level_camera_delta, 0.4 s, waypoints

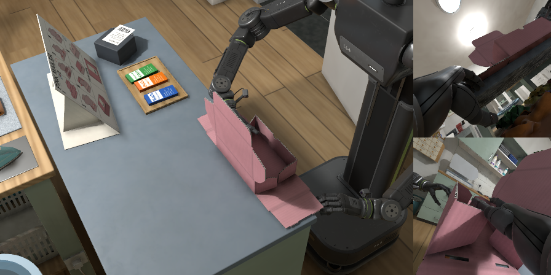R 64 1212 1053, 30 83 -47, 11 -51 -85, 42, tips 60 72 73, 29 122 78, 5 132 82, -20 124 79, -41 104 68. L 287 1277 834, -90 44 -2, 44 90 1, 55, tips 13 -5 104, 18 -73 105, 3 -73 105, -10 -74 102, -23 -75 91. Base. Camera 2089, -4 75 66, 100 5 0

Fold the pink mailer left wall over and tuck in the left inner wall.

R501509501500501497505t503496501i500500500m500500500r500500499l495498501 L491442501499515493501t501500500m500500500l500500500 B500500500
